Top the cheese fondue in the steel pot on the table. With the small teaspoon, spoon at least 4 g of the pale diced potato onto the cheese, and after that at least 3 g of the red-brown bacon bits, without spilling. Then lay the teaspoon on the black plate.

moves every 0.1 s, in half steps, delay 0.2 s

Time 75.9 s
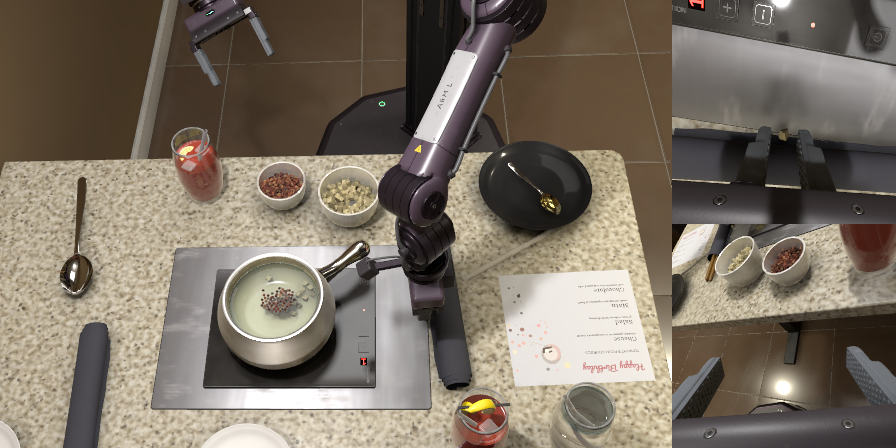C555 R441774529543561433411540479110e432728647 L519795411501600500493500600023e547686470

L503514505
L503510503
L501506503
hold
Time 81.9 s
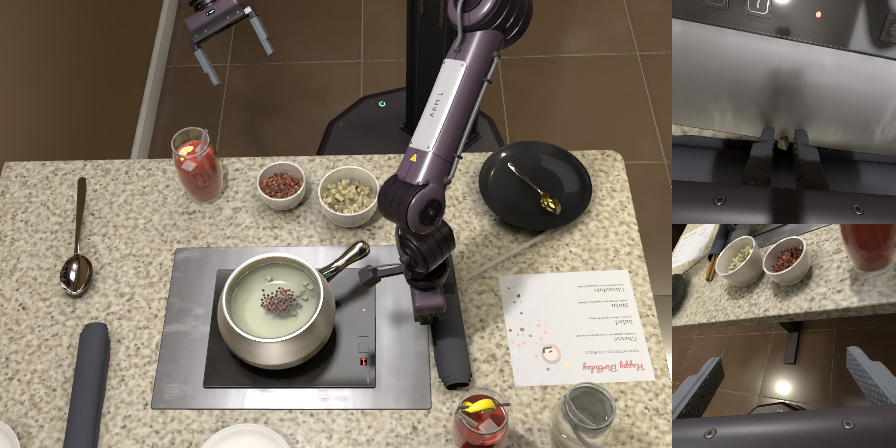C555 R441774529543560433411540479110e432728647 L520800411502600500493500600016e543691471

hold
hold
hold
hold
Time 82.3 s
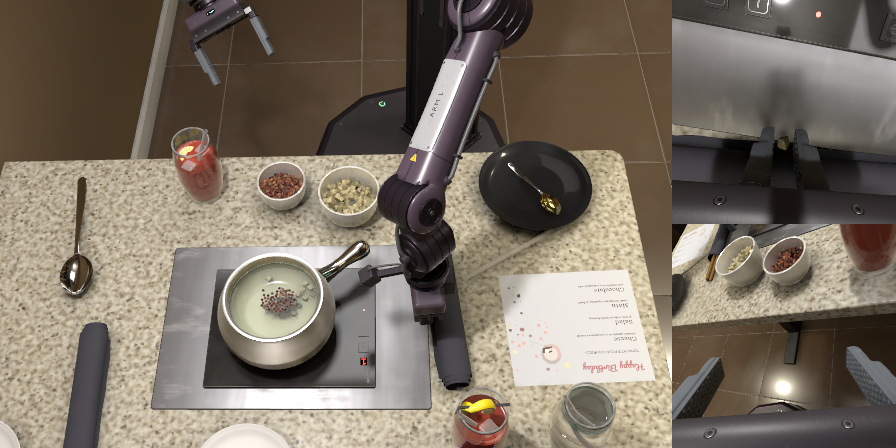C555 R441774529543560433411540479110e432728647 L520800411502600500493500600016e543691471

hold
hold
hold
hold
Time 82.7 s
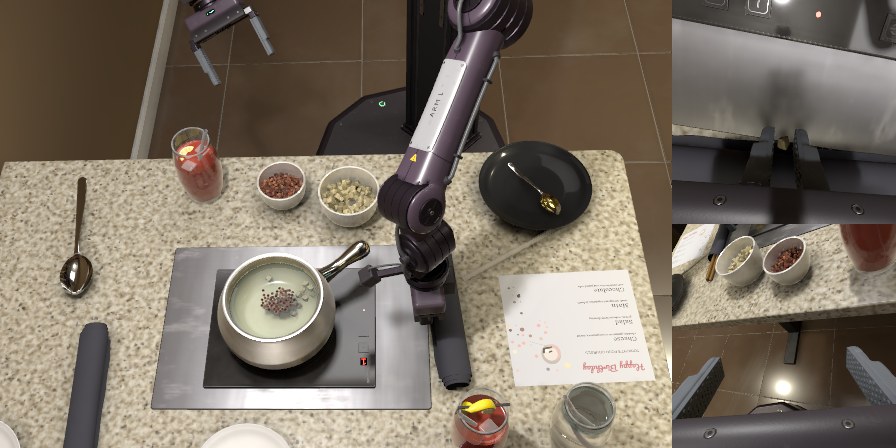C555 R441774529543560433411540479110e432728647 L520800411502600500493500600016e543691471

hold
hold
hold
hold
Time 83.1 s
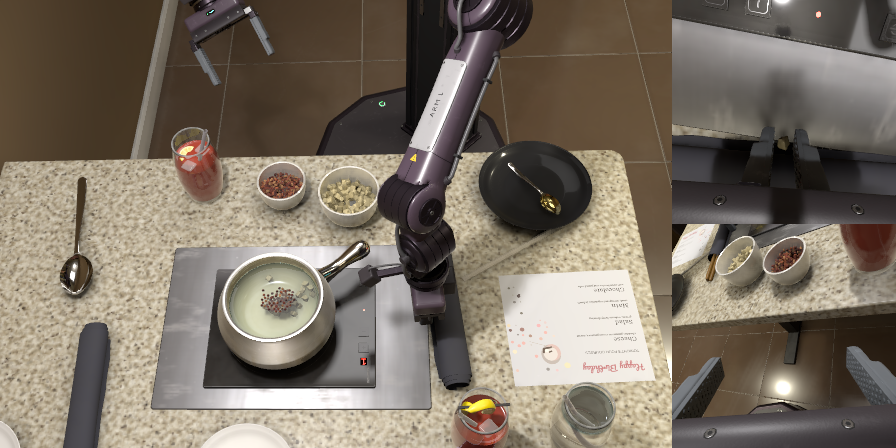C555 R441774529543560433411540479110e432728647 L520800411502600500493500600016e543691471

hold
hold
hold
hold
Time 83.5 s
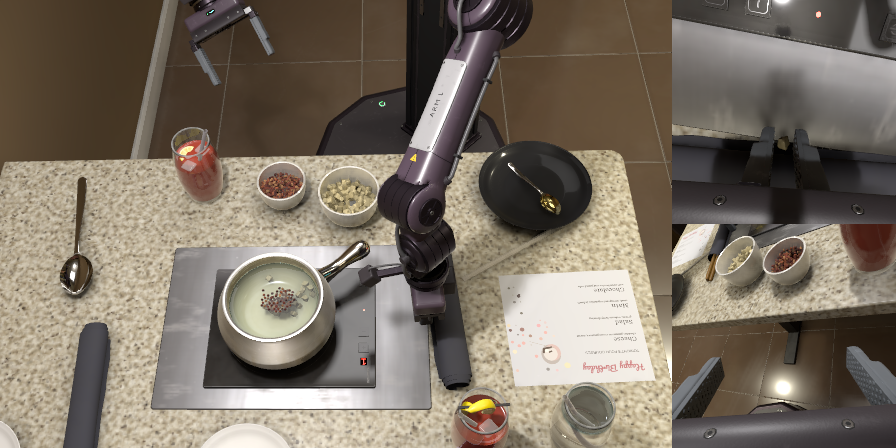C555 R441774529543560433411540479110e432728647 L520800411502600500493500600016e543691471

hold
hold
hold
L501500504500500500497
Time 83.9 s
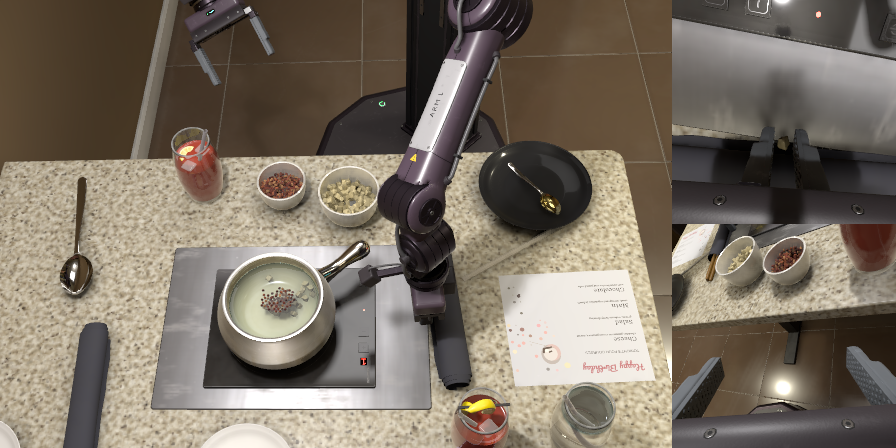C555 R441774529543560433411540479110e432728647 L520800411502600500493500600016e543691471

L501498504500500500496
hold
hold
hold
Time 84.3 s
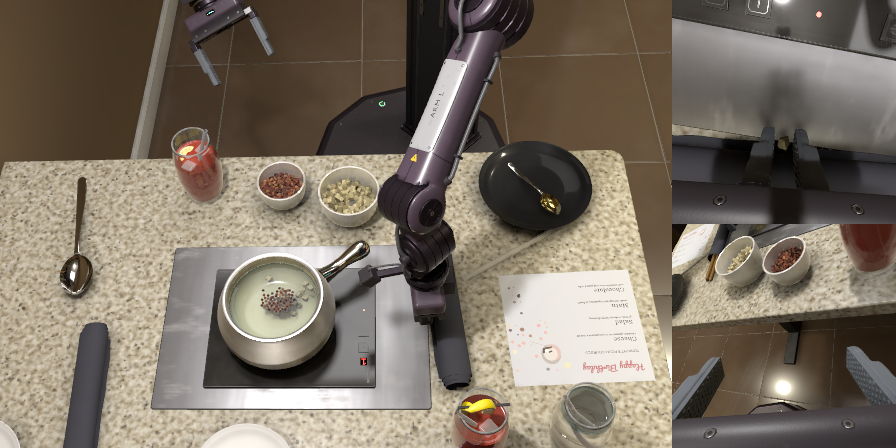C555 R441774529543561433411540479110e432728647 L520800411502600500493500600016e543691471

L501498504500500500497
hold
hold
hold
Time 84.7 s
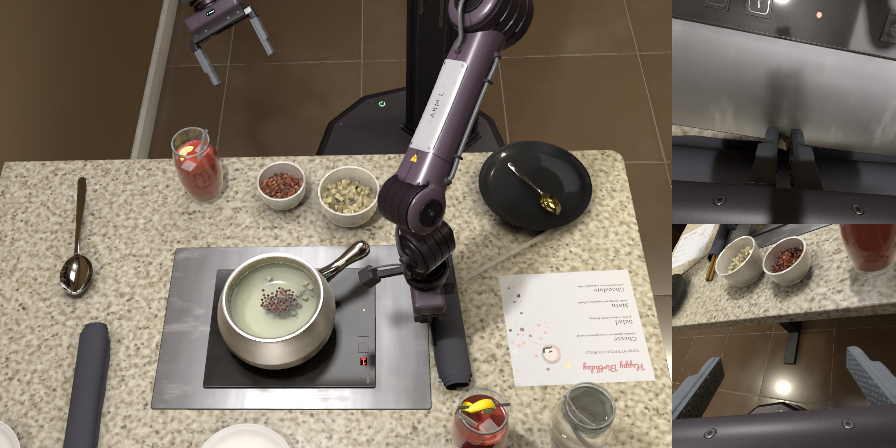C555 R441774529543561433411540479110e432728647 L520800411502600500493500600009e543691471

hold
hold
L501498504500500500503
L501498504500500500503
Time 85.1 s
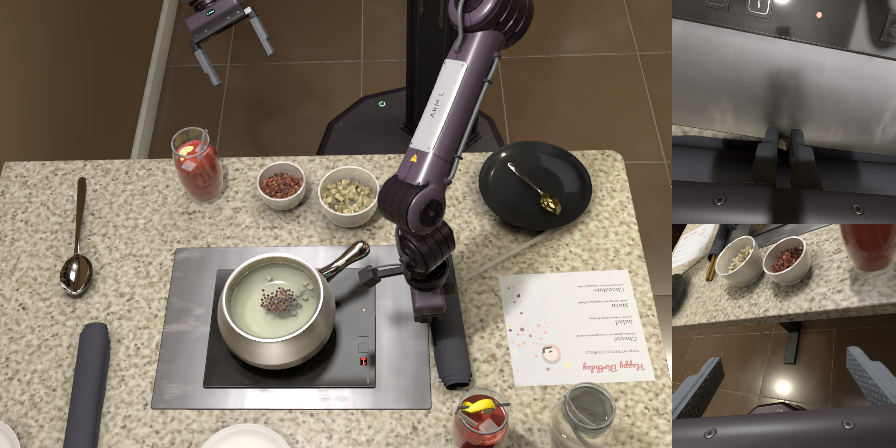C555 R441774529543561433411540479110e432728647 L520800411502600500493500600009e543691471

L501498504500500500503
L501498504500500500503
L501498503498500499497
hold
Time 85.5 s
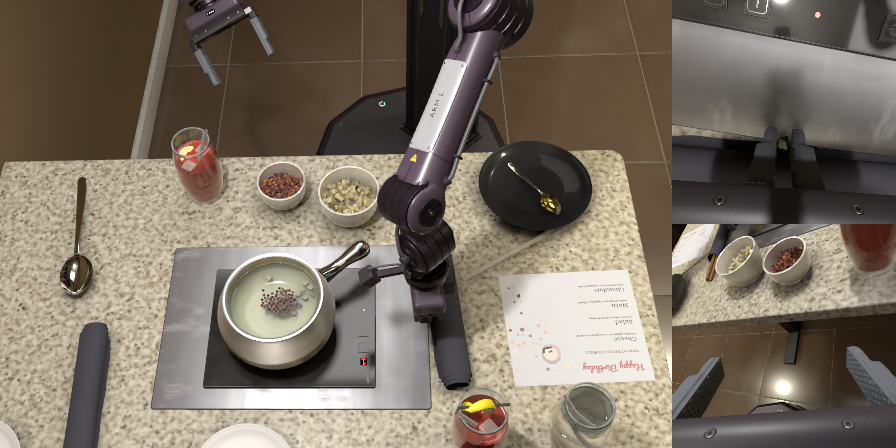C555 R441774529543561433411540479110e432728647 L519800411502600500493500600012e543691471

hold
hold
hold
hold
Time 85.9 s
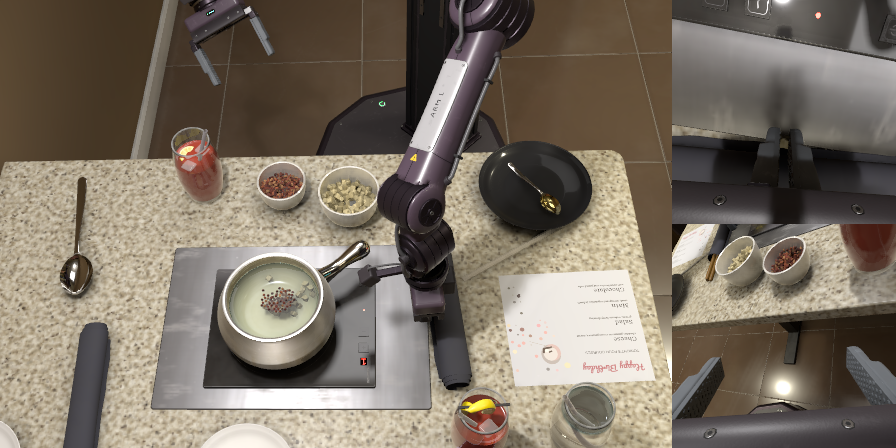C555 R441774529543561433411540479110e432728647 L519800411502600500493500600007e543690471

hold
hold
hold
hold
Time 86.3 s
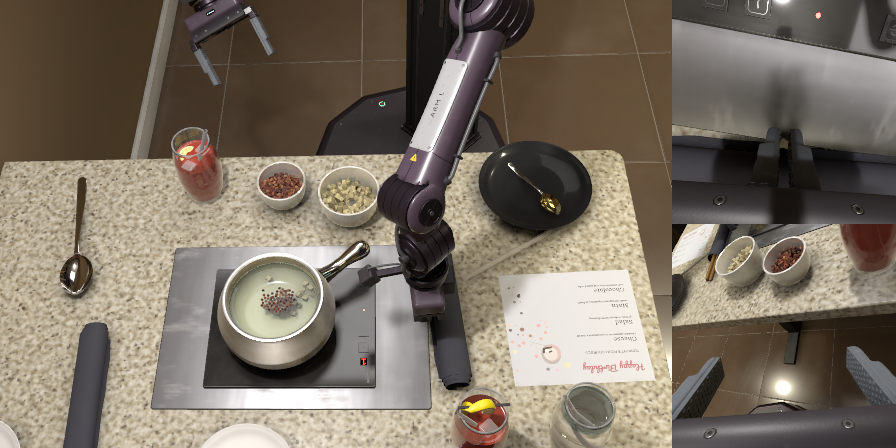C555 R441774529543561433411540479110e432728647 L519800411502600500493500600007e543690471

hold
hold
hold
hold
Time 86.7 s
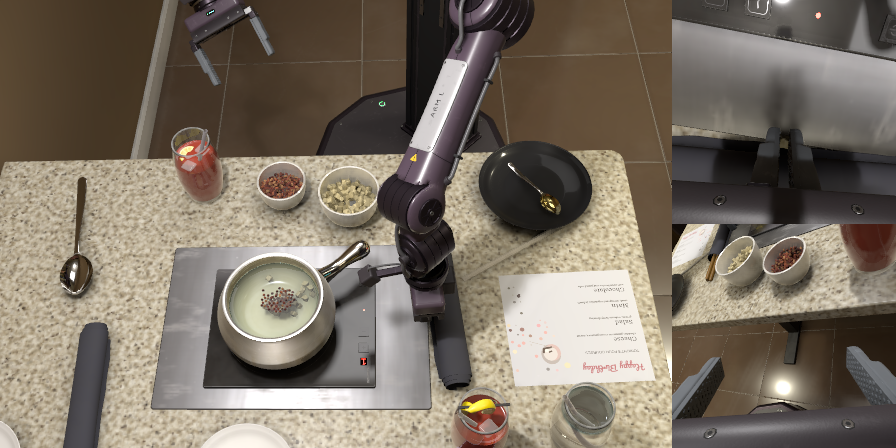C555 R441774529543561433411540479110e432728647 L519800411502600500493500600007e543690471

hold
hold
hold
hold
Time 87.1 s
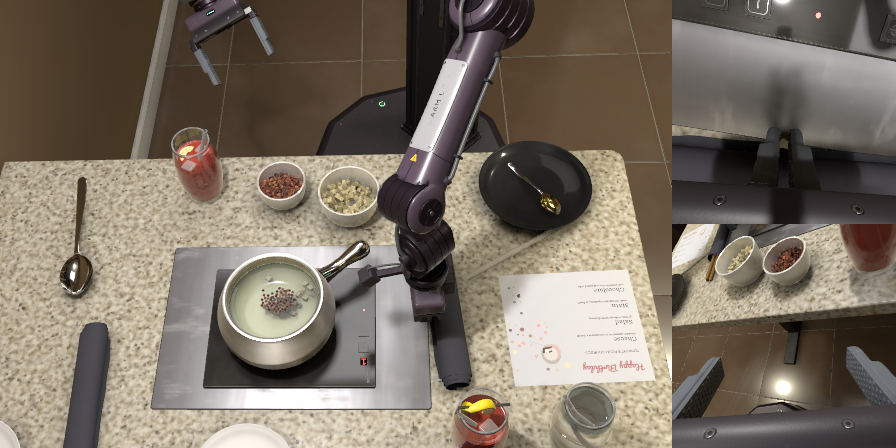C555 R441774529543561433411540479110e432728647 L519800411502600500493500600007e543690471

hold
hold
hold
hold
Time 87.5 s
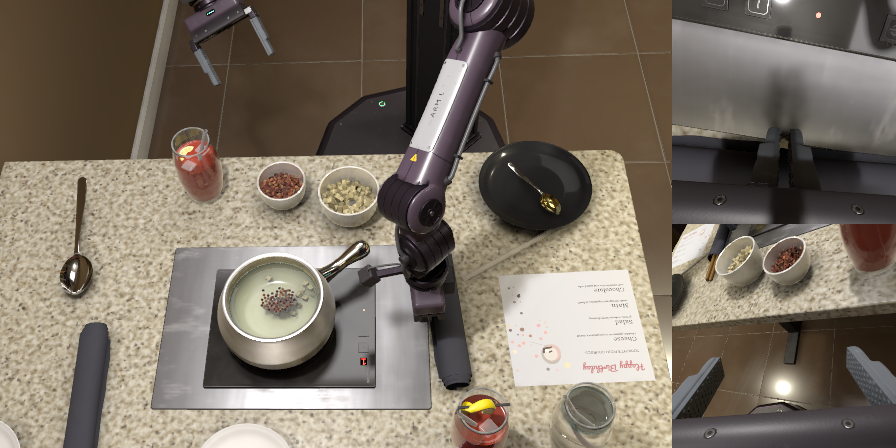C555 R441774529543561433411540479110e432728647 L519800411502600500493500600007e543690471

hold
hold
hold
hold
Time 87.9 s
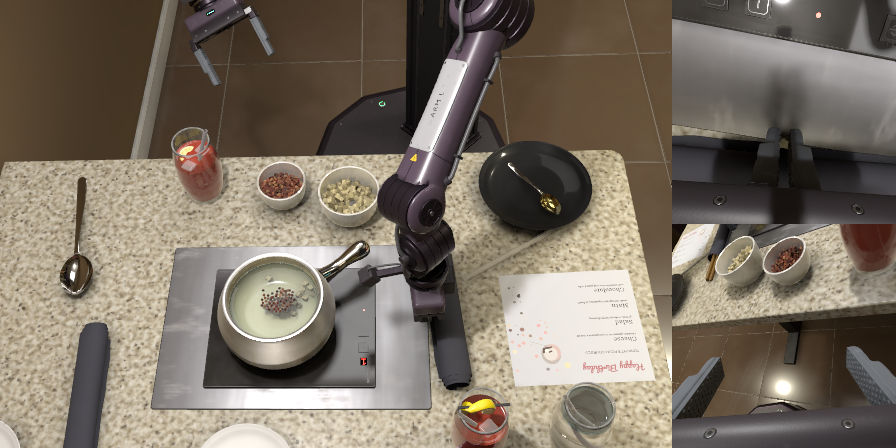C555 R441774529543561433411540479110e432728647 L519800411502600500493500600007e543690471

hold
hold
L501492504
L499486504
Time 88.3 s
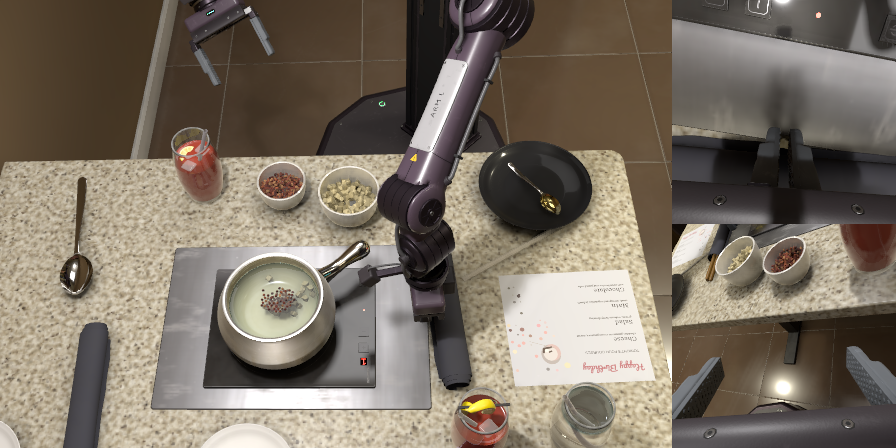C555 R441774529543561433411540479110e432728647 L519800411502600500493500600007e543690471

L499476504
L499468504
L499458504
L499454504
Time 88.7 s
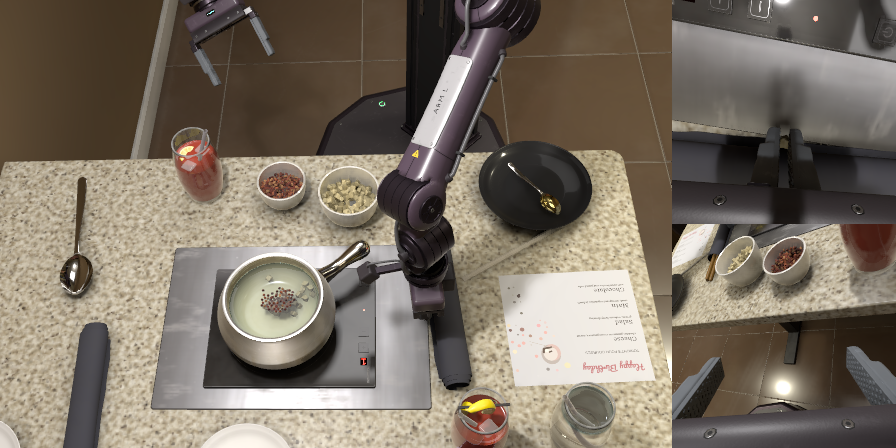C555 R441774529543561433411540479110e432728647 L519797411502600500493500600007e545688470

L499462504
L501472504
L501484504
hold
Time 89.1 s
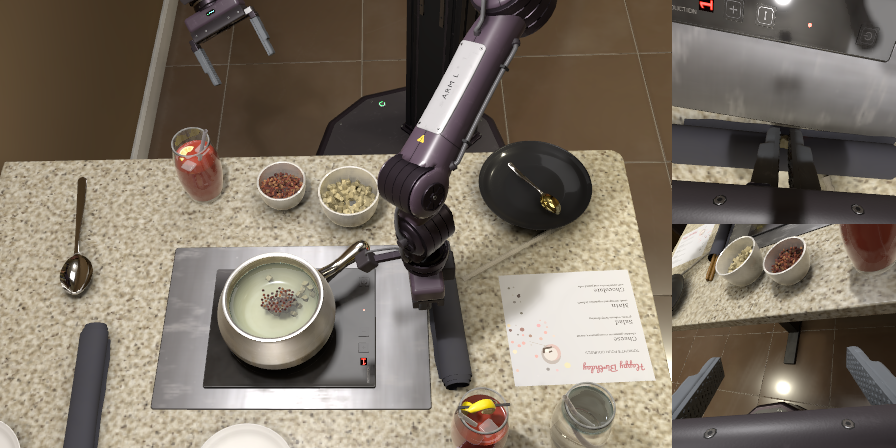C555 R441774529543561433411540479110e432728647 L519789411502600500493500600007e549682469

hold
hold
hold
hold
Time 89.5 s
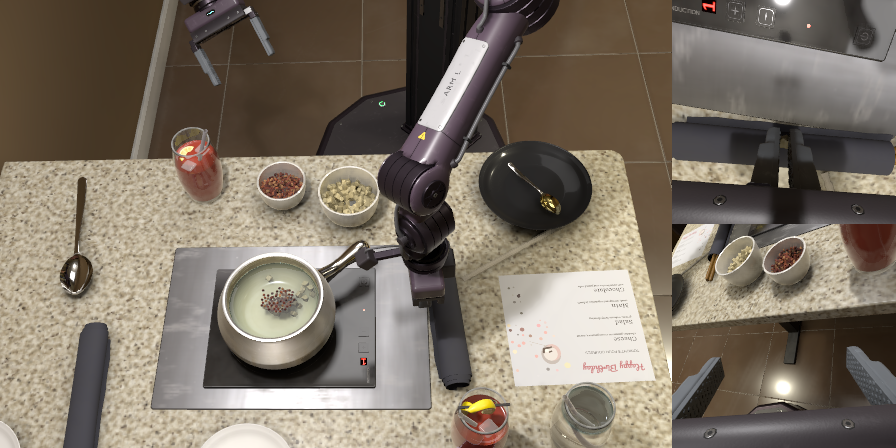C555 R441774529543561433411540479110e432728647 L519788411502600500493500600007e550681469

hold
hold
hold
hold
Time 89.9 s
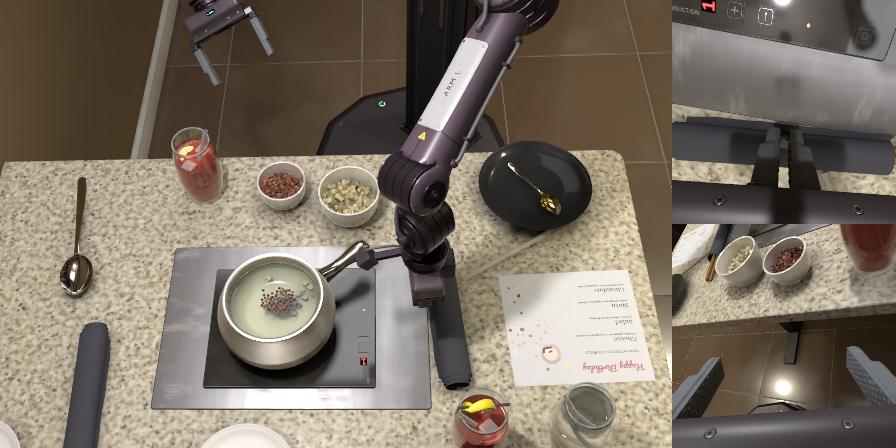C555 R441774529543561433411540479110e432728647 L519788411502600500493500600007e550681469

hold
hold
hold
hold
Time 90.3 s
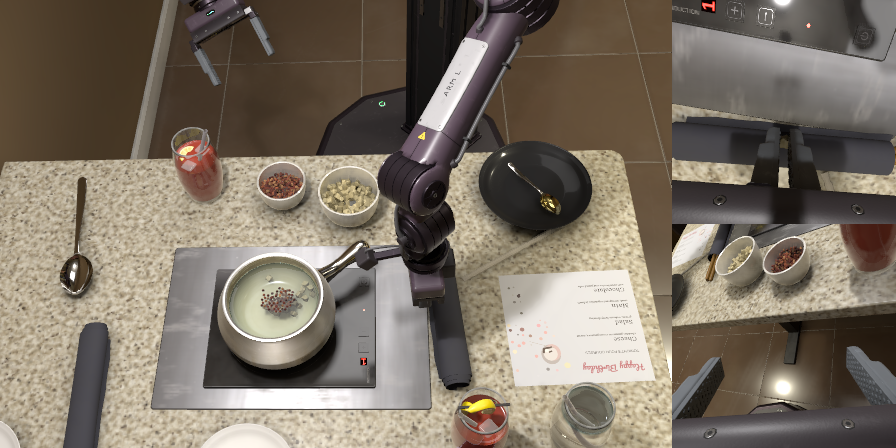C555 R441774529543561433411540479110e432728647 L519788411502600500493500600007e550681469

hold
hold
hold
hold
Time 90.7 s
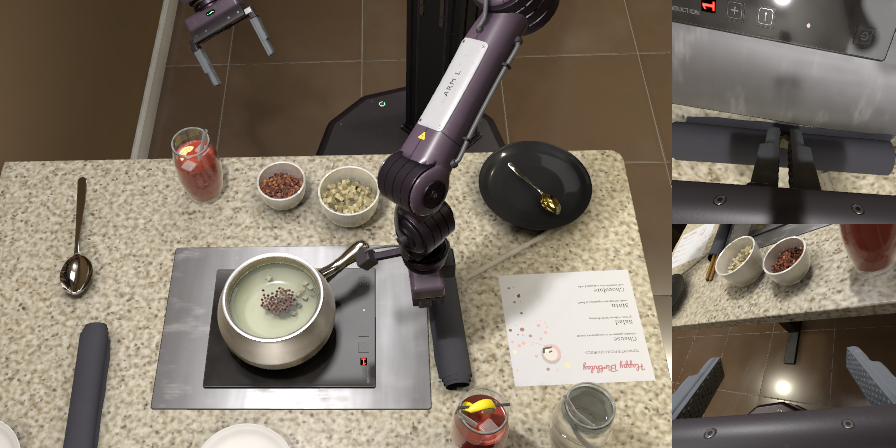C555 R441774529543561433411540479110e432728647 L519788411502600500493500600007e550681469

hold
hold
hold
hold
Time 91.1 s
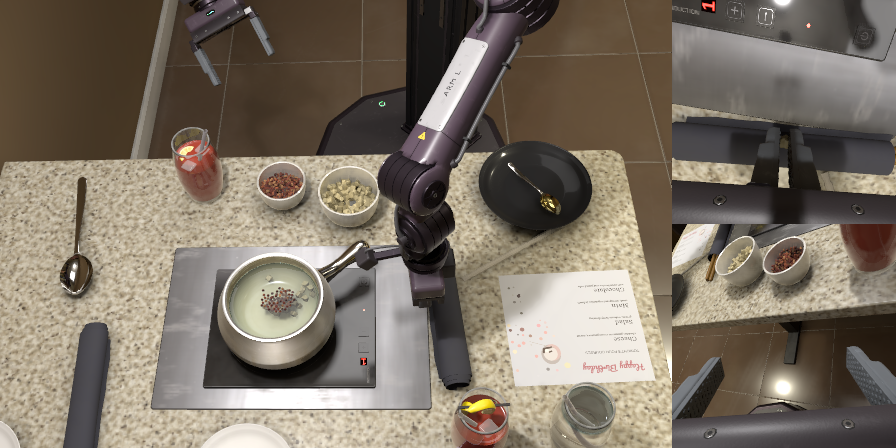C555 R441774529543561433411540479110e432728647 L519788411502600500493500600007e550681469

hold
hold
hold
hold
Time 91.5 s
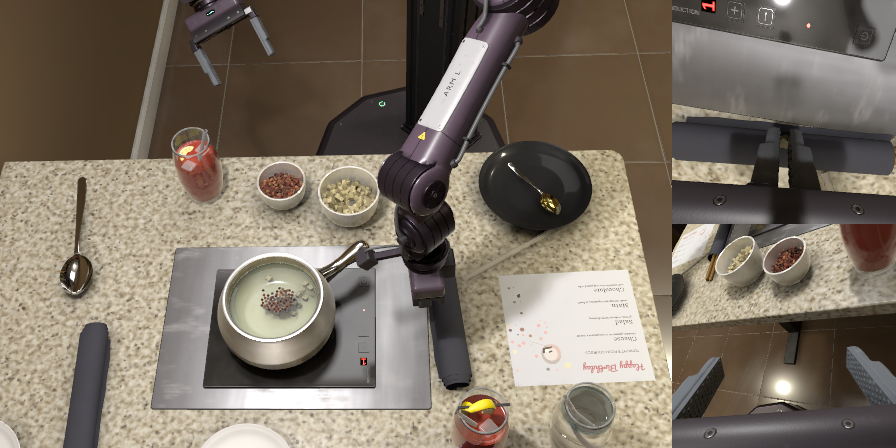C555 R441774529543561433411540479110e432728647 L519788411502600500493500600007e550681469

hold
hold
hold
hold
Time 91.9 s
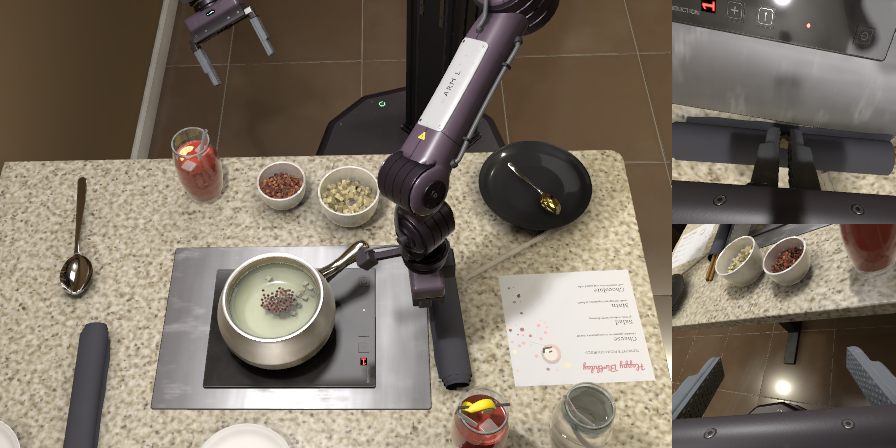C555 R441774529543561433411540479110e432728647 L519788411502600500493500600007e550681469

hold
hold
hold
hold
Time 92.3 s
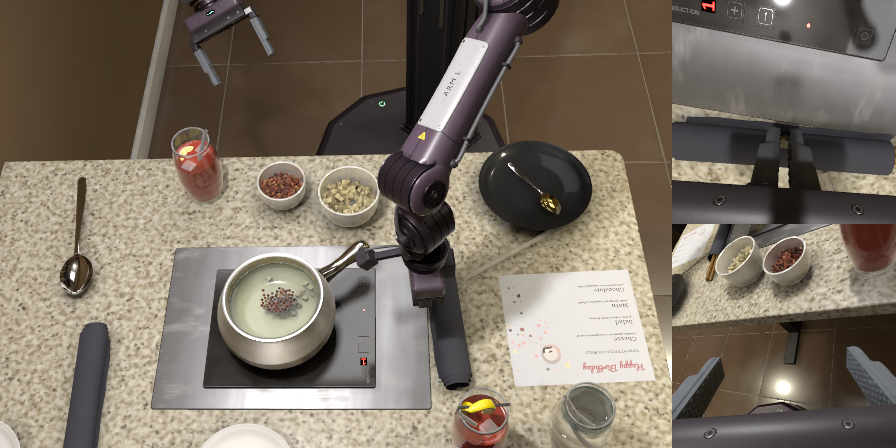C555 R441774529543561433411540479110e432728647 L519788411502600500493500600007e550681469

hold
hold
hold
hold
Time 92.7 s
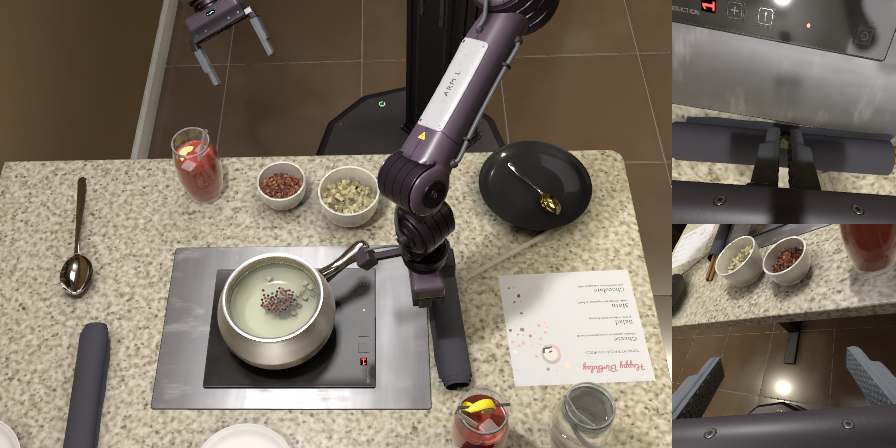C555 R441774529543561433411540479110e432728647 L519788411502600500493500600007e550681469

hold
L496494511499500502500
L494490519501500504500
L490484530500498506500
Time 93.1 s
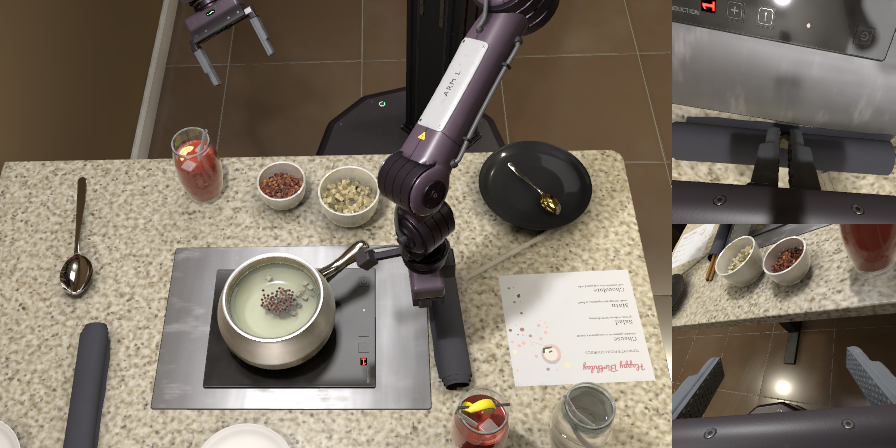C555 R441774529543561433411540479110e432728647 L519788411502600500493500600007e550681469

L485478541498498508500
L480474548499498510500
L479476554498498512500
L475480559498498512500
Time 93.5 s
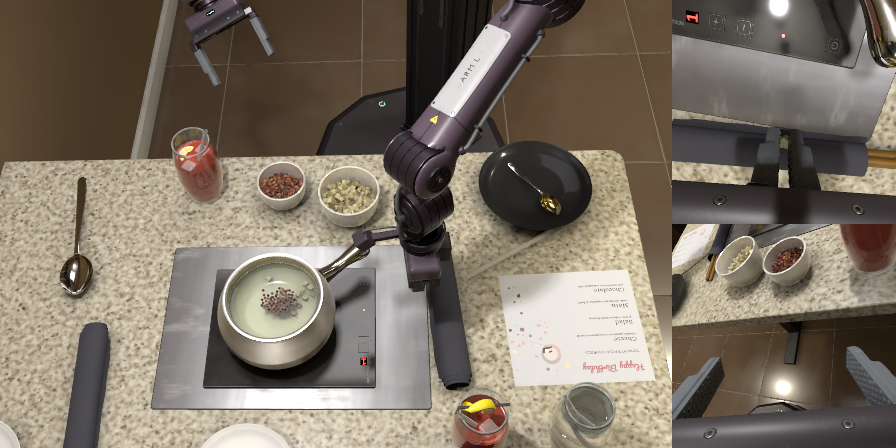C555 R441774529543561433411540479110e432728647 L516784418497600499492501600007e559678469

L471484564500496515500
L465488569499496516500e541492511
L464494573499496516500e534496511
L462494572499498516500e527498509
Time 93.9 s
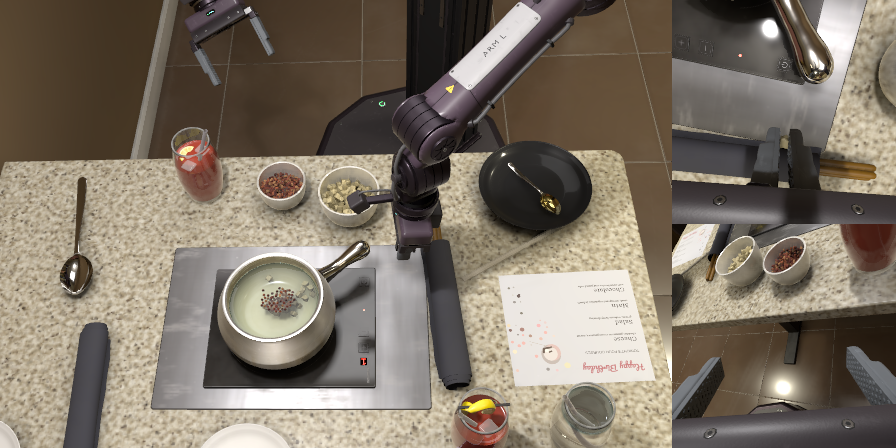C555 R441774529543561433411540479110e432728647 L511781429488599498490501600007e571676471

L465496571500498515500
L462498568498496514500
L461502563498496514500
L462504559498498512500
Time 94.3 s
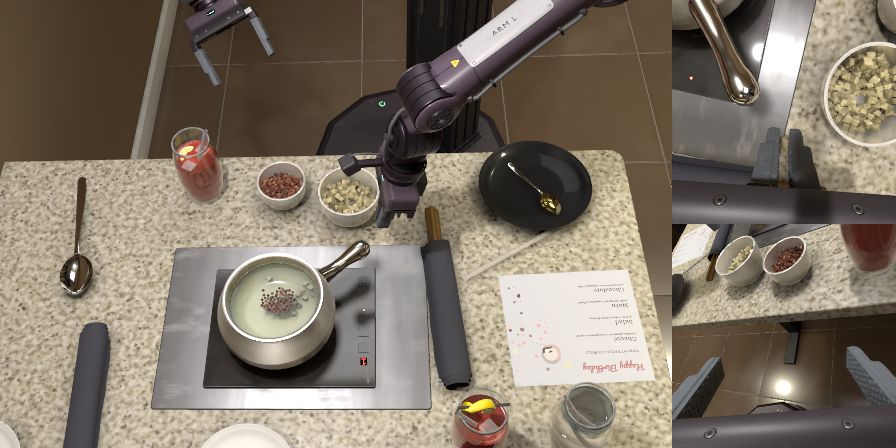C555 R441774529543561433411540479110e432728647 L502780447476597496488501599007e578675473

L463508557498498512500
L465510552499498510500
L471514545499500508500
L477520533500500506500
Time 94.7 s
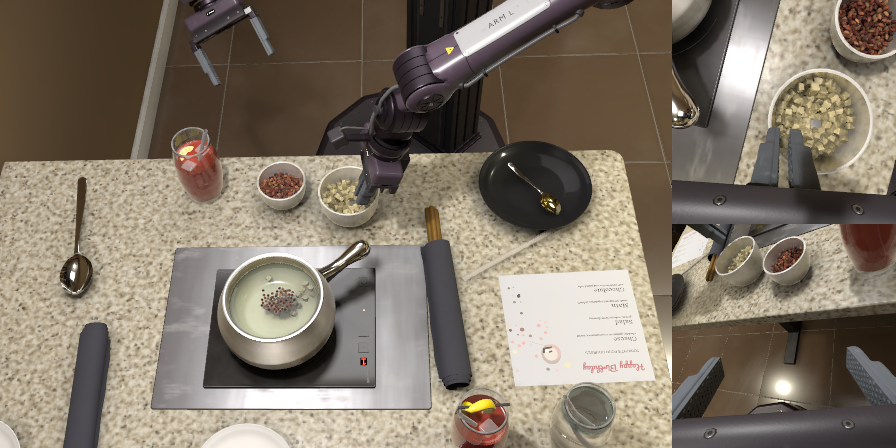C555 R441774529543561433411540479110e432728647 L493782459467594494485501599007e580676474

L484526522
L491528514499500502500
L495526509
L498522508
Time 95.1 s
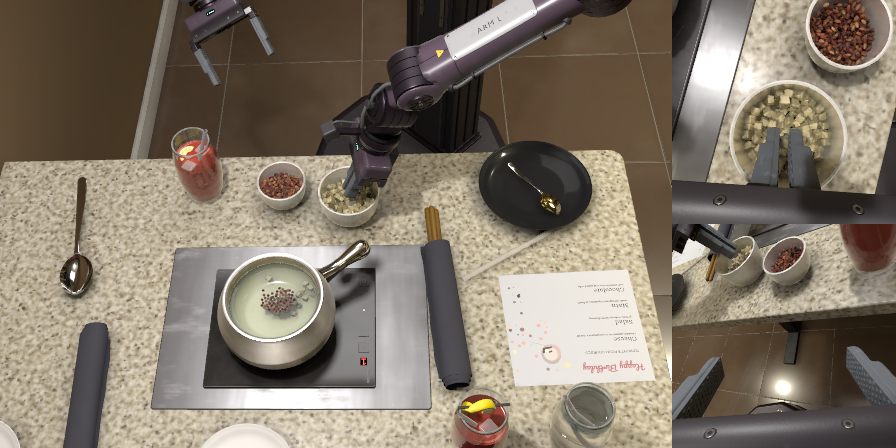C555 R441774529543561433411540479110e432728647 L489787465464593494485500599007e577679473

L496514505
hold
hold
hold
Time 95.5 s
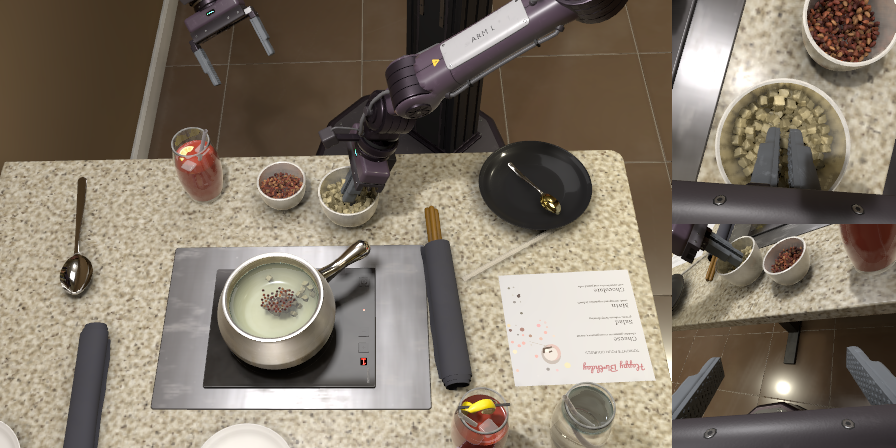C555 R441774529543561433411540479110e432728647 L488791466463593494485500599007e574682473

hold
hold
hold
hold
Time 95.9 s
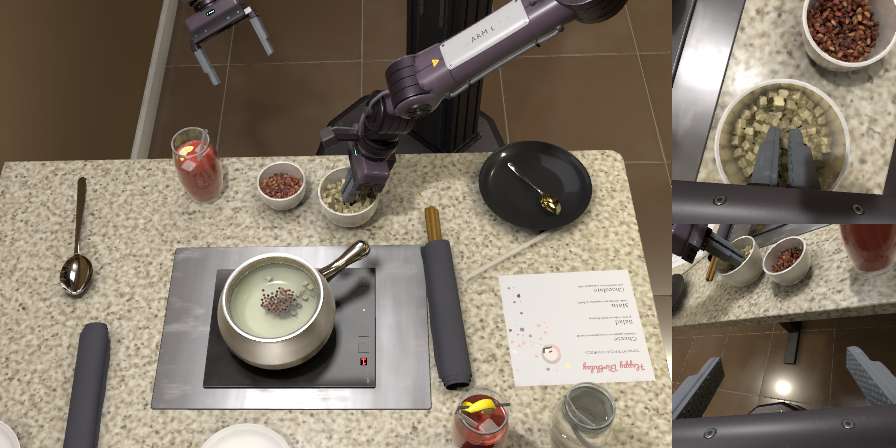C555 R441774529543561433411540479110e432728647 L488791466463593494485500599007e574682473

hold
hold
hold
hold
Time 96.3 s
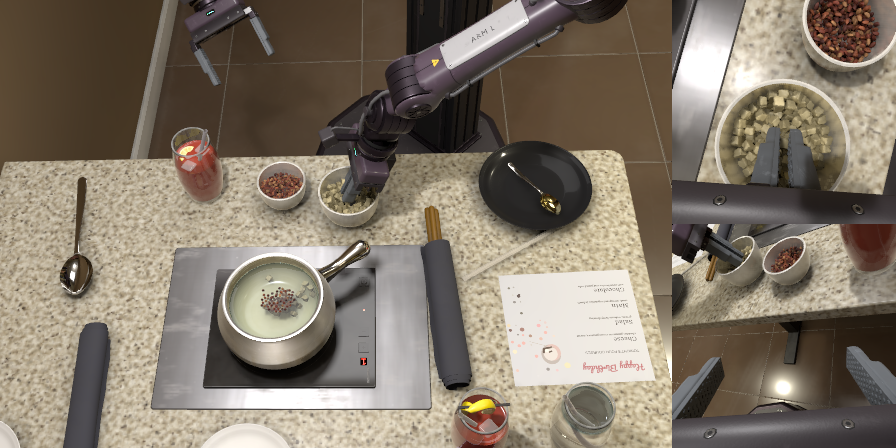C555 R441774529543561433411540479110e432728647 L488791466463593494485500599007e574682473

hold
hold
hold
hold
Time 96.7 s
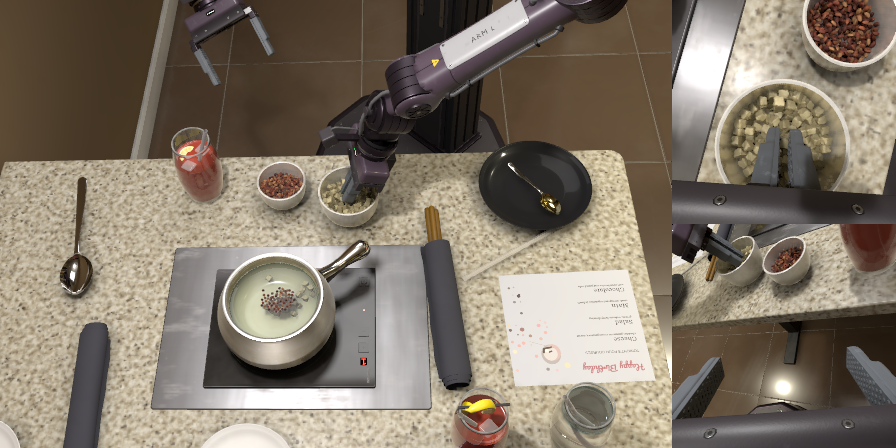C555 R441774529543561433411540479110e432728647 L488791466463593494485500599007e574682473

hold
hold
hold
hold
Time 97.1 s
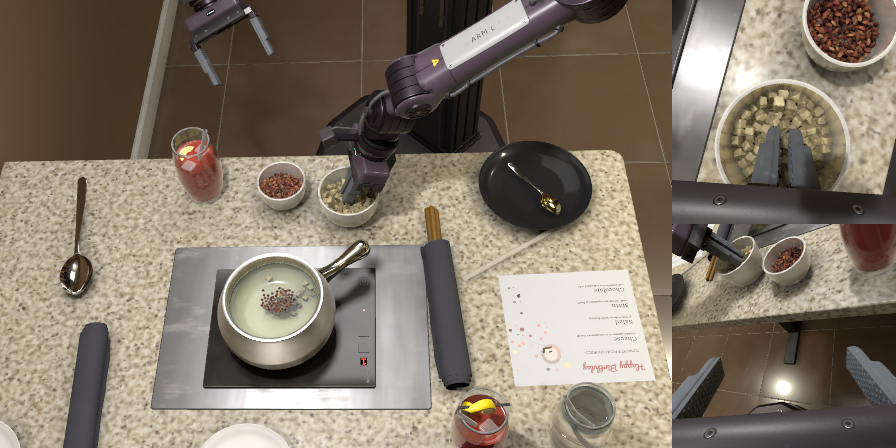C555 R441774529543561433411540479110e432728647 L488791466463593494485500599007e574682473

hold
hold
hold
hold
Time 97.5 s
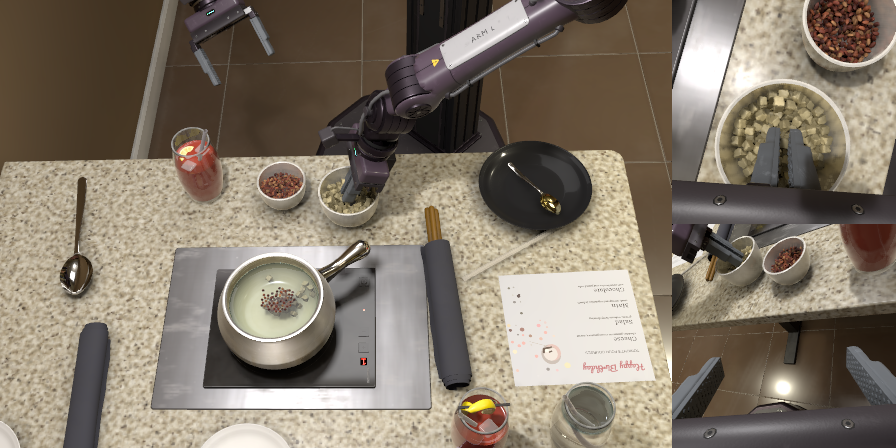C555 R441774529543561433411540479110e432728647 L488791466463593494485500599007e574682473

hold
hold
hold
hold
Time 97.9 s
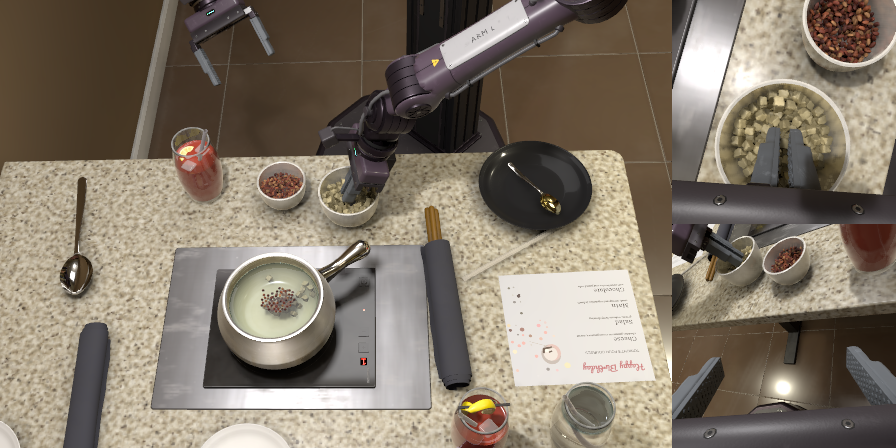C555 R441774529543561433411540479110e432728647 L488791466463593494485500599007e574682473

hold
hold
hold
hold
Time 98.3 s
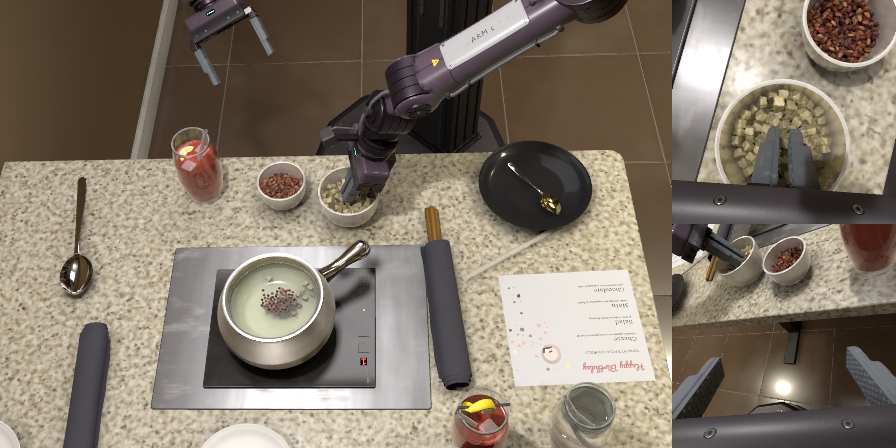C555 R441774529543561433411540479110e432728647 L488791466463593494485500599007e574682473

hold
hold
hold
hold
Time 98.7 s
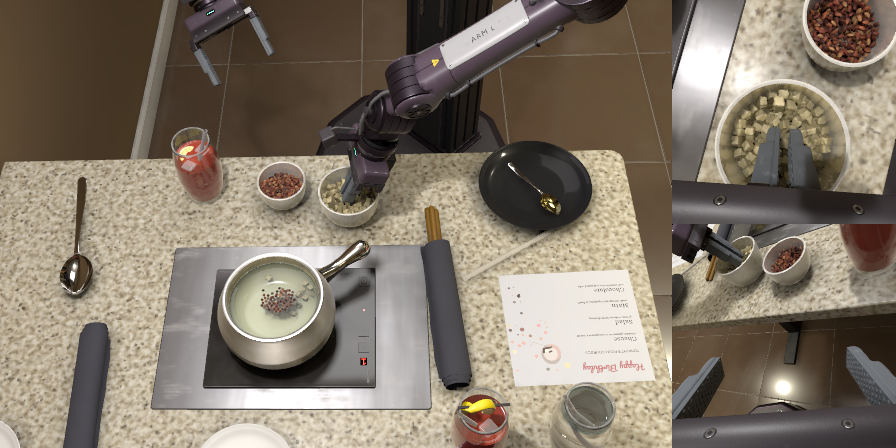C555 R441774529543561433411540479110e432728647 L488791466463593494485500599007e574682473

hold
hold
hold
hold
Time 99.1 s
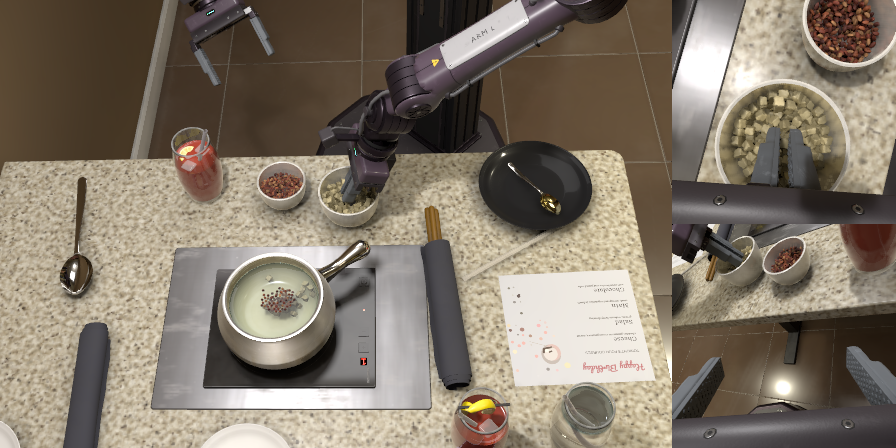C555 R441774529543561433411540479110e432728647 L488791466463593494485500599007e574682473

hold
hold
hold
hold
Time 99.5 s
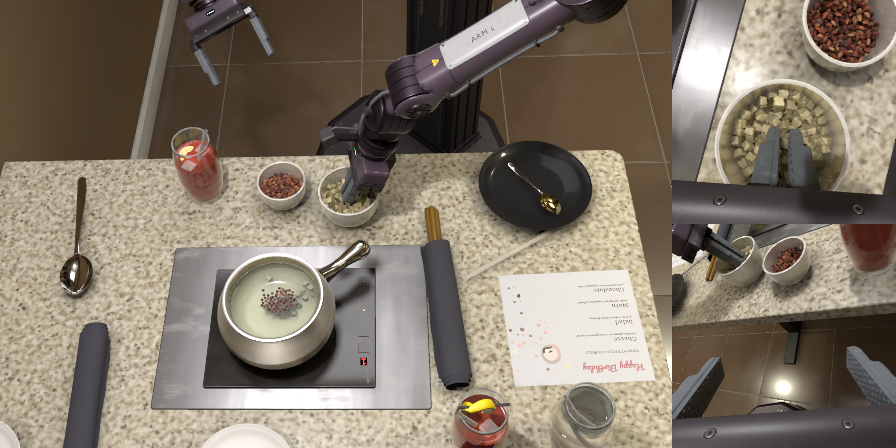C555 R441774529543561433411540479110e432728647 L488791466463593494485500599007e574682473

hold
hold
hold
hold
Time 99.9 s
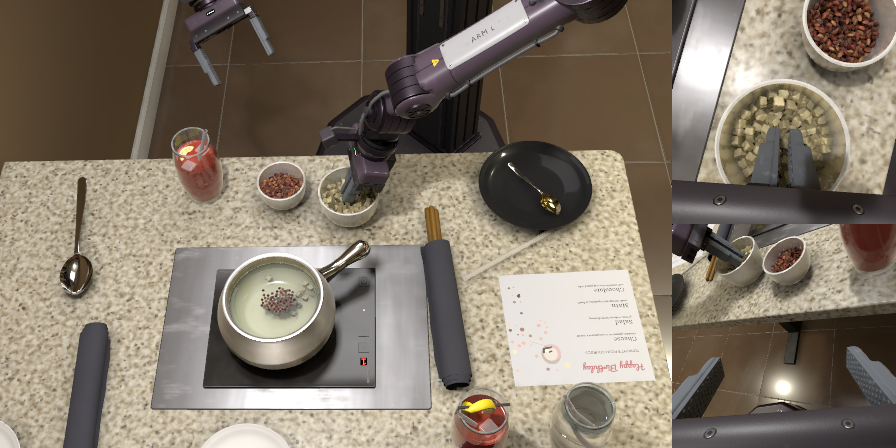C555 R441774529543561433411540479110e432728647 L488791466463593494485500599007e574682473

hold
hold
hold
hold
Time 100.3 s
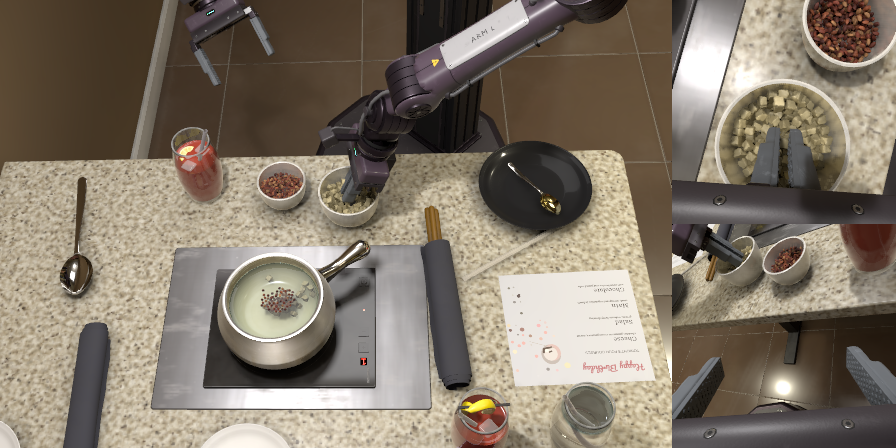C555 R441774529543561433411540479110e432728647 L488791466463593494485500599007e574682473

hold
hold
hold
hold
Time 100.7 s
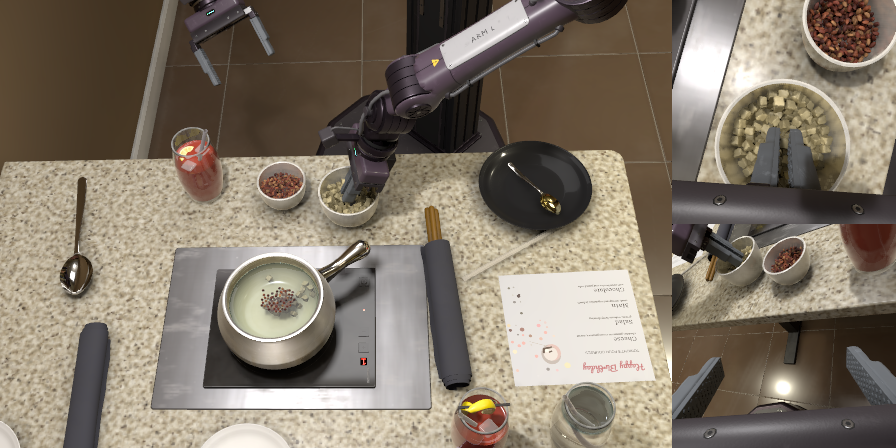C555 R441774529543561433411540479110e432728647 L488791466463593494485500599007e574682473

hold
hold
hold
hold
